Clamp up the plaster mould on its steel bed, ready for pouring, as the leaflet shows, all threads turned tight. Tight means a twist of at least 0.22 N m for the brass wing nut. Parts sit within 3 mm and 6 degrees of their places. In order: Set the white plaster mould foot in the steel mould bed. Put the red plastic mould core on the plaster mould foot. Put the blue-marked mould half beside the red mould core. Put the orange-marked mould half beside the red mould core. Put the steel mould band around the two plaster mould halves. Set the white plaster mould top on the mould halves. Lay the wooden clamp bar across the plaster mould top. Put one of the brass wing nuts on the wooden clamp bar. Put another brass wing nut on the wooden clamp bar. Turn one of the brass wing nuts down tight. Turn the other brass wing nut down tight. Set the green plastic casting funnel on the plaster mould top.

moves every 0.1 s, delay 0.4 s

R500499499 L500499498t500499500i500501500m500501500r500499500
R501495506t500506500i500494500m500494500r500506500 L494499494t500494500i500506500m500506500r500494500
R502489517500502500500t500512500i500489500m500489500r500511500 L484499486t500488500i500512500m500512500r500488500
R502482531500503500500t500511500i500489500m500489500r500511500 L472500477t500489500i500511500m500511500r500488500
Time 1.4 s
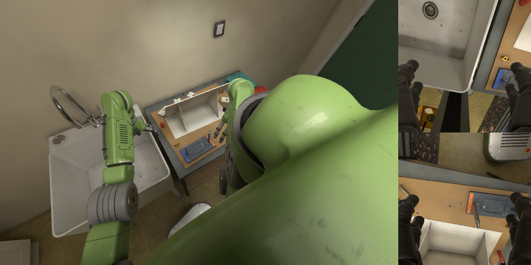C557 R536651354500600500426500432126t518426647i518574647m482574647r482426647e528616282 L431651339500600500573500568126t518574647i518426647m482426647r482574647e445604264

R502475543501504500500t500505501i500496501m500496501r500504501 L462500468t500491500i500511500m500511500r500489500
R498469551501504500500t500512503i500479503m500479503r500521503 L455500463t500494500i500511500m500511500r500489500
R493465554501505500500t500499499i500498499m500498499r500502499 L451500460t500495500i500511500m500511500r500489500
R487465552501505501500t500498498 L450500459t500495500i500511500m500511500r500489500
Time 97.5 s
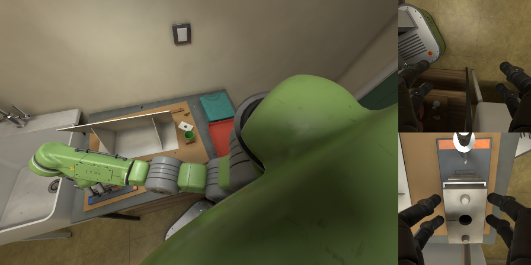C557 R400656291501600500531500405066t518459646i518541647m482541646r482459646e475605283 L401668182500600500405500468101t518558647i518442647m482442647r482559647e468617217

R508438524501501501500
R511440533501501502500
R515447542502501502500
R519455549502501502500
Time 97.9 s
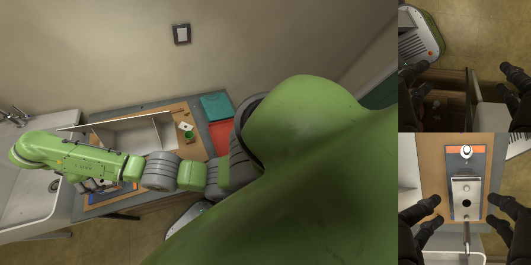C557 R400640293501600500531500405066t518459646i518541647m482541646r482459646e474597284 L401668182500600500405500468101t518558647i518442647m482442647r482559647e468617217

R522464555502502502500e510480522 Le500499500
R524472559502502503500e511487524
R527481561502502503500e513493525
R531487561501502503500e515496525
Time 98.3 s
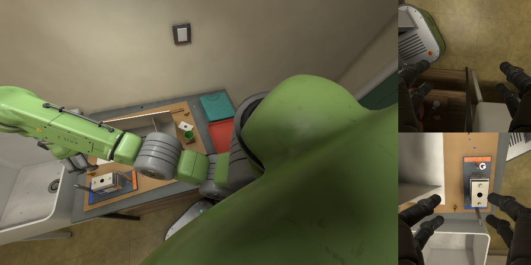C557 R404616306498600502530503405066t518459646i518541647m482541646r482459646e476581289 L401668182500600500405500468101t518558647i518442647m482442647r482559647e468617217

R535492560501502503500e517501525
R538496558501502502500e517505524 Le500500500
R542503555501502502500
R546508552500503502500
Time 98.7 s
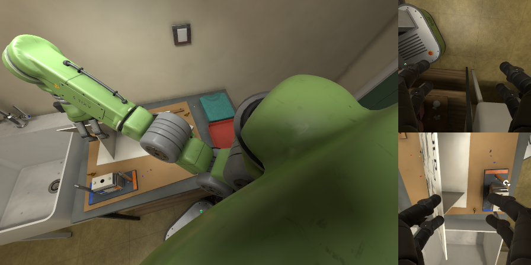C557 R413605330493600504528506404066t518459646i518541647m482541646r482459646e481575299 L401669182500600500405500468101t518558647i518442647m482442647r482559647e468617217

R550513546500504501500
R552517541500504501500
R555523535500504501500
R556528530500505501500
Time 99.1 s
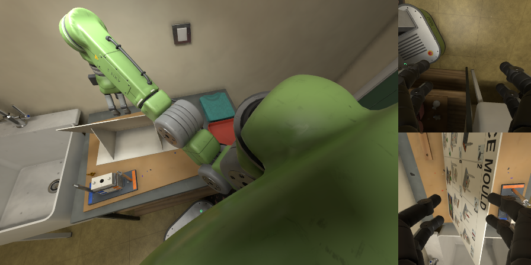C557 R428603354490599505525507403066t518459646i518541647m482541646r482459646e488576309 L401668181500600500405500468101t518558647i518442647m482442647r482559647e468616217

R556533523499507502500
R555537517499509502500
R551544510499513502500
R544549504499517501500
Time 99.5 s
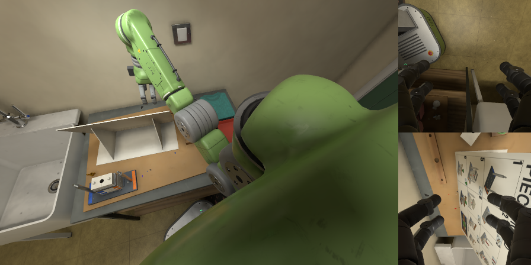C557 R446608370488599504520507402066t518459646i518541647m482541646r482459646e499582314 L401668181500600500405500468101t518558647i518442647m482442647r482559647e468616217

R530555498498522501500
R515558493498526502500
R500559489498528502500
R491556488497527502500
